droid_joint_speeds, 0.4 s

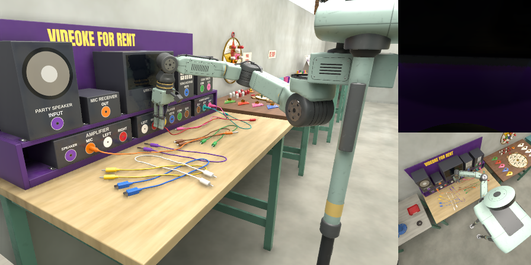R joints 42 101 -81 97 94 -92 56, 775 75 68, 17 1 -99, 2 -100 0, 13. Torso joints 561. Base. Camera 93 906 369, 49 -82 -31, -86 -52 1

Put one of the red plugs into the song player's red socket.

[0.00, 0.00, 0.00, 0.00, 0.00, 0.00, 0.00, 0.68, 0.000, 0.000, 0.000, 0.000]
